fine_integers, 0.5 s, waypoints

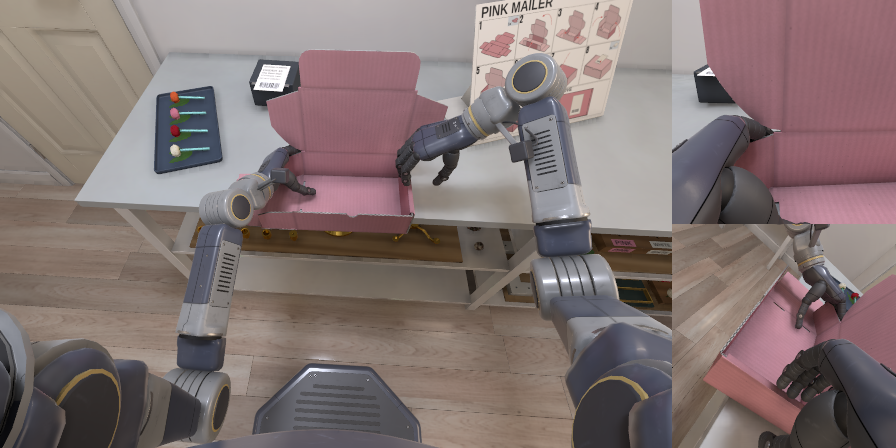R 514 -147 89, 1 3 -100, -2 100 3, 43, tips 15 16 125, 20 76 125, 4 73 125, -13 78 122, -27 80 109. L 570 94 29, 36 -61 -70, -93 -23 -27, 71, tips 15 -4 124, 21 -89 125, 4 -89 125, -12 -90 122, -27 -92 108. Base. Camera 99 4 564, 53 3 -85, 5 -100 0
51430,-14670,8872,-241,31290,441,4338,1539,1641,12455,2047,7614,12532,428,7344,12492,-1274,7771,12168,-2733,7951,10909,56952,9429,2851,20305,-17667,10596,7051,1537,-361,12440,2150,-8883,12548,365,-8940,12537,-1248,-8996,12157,-2744,-9172,10830,0,0,0

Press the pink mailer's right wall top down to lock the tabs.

51426,-15755,10571,-246,31452,26,4643,1546,1652,12457,2053,7588,12513,424,7961,12659,-1271,7782,12166,-2730,7970,10907,57044,9294,2563,20313,-17759,10568,7103,1028,-308,12433,2109,-8920,12553,369,-8960,12538,-1244,-9016,12157,-2739,-9165,10865,-7,-1,1
